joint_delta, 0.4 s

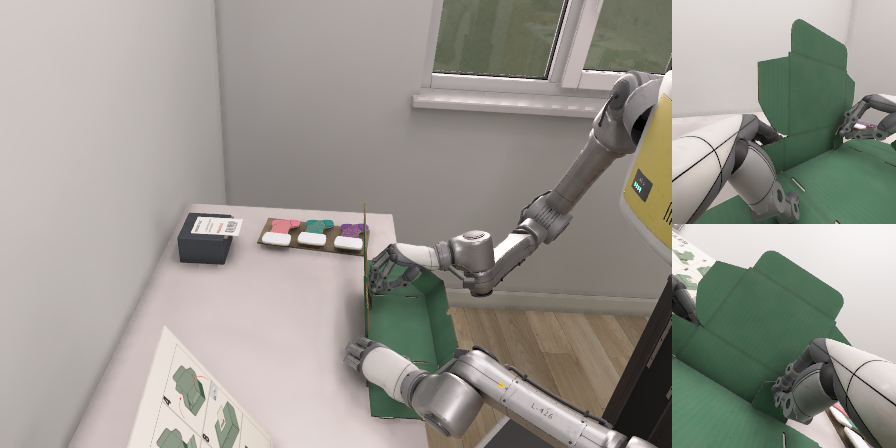R joints 8 19 -46 101 -49 -47 77, 597 -83 851, 62 9 -78, 79 -1 62, 0, tips 18 46 131, 26 55 136, 6 52 134, -11 55 132. L joints 20 42 -43 101 72 -21 15, 600 108 828, -1 -72 -69, -90 30 -31, 61, tips 13 -15 130, 25 -93 136, 6 -92 135, -11 -92 131. Torso joints 774. Base. Camera 721 858 1598, -2 -85 -53, -100 -1 6

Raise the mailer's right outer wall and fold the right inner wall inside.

R478606508580553587489520t497481502i504518504m501517503r500514501 L505500484483541525445506t499508502i500504499m501500500r500500500 T499 B500500500
